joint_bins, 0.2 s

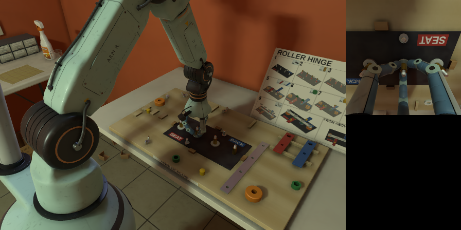R joints 3 33 112 0 27 -61, 441 -25 43, 0 -1 -100, 53 85 0, 17, tips 0 -15 146, 16 8 146, -14 7 146. Torso joints 279. Base. Camera -188 -453 650, 62 54 -57, 64 -77 -4

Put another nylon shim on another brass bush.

128 128 128 128 128 128 70 128 121 128 134 131 129 122 132 129 128 128 128 128
